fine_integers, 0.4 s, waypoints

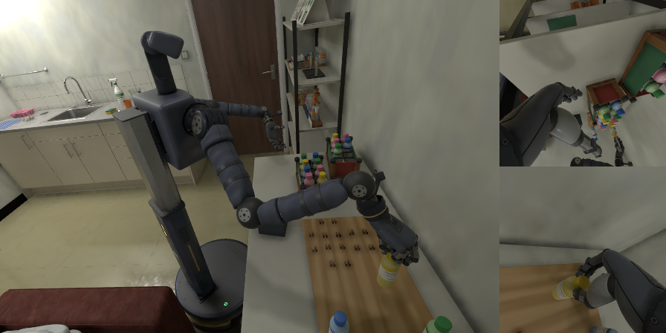R 183 -816 993, 0 -1 -100, 10 -99 1, 20, tips 15 29 124, 24 63 126, 6 64 125, -10 42 56, -22 41 51. L 575 -94 972, -28 -96 7, 9 5 99, 96, tips 15 12 123, 21 -106 124, 4 -106 125, -13 -107 122, -28 -104 102. Base. Camera -310 -907 1572, 51 67 -54, 73 -67 -13
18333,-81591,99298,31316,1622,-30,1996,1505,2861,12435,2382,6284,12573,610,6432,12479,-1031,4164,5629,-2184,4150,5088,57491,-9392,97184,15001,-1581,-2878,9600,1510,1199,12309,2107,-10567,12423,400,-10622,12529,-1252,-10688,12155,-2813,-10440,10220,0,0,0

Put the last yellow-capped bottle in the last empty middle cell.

26196,-75581,101132,31241,3009,-22,486,1743,4703,11911,2190,5238,12247,590,5627,12175,-1067,4289,5578,-2143,4147,5058,57482,-9352,97191,14993,-1583,-2875,9600,1510,1197,12309,2107,-10567,12423,400,-10621,12529,-1252,-10688,12155,-2813,-10440,10220,-3,-2,0
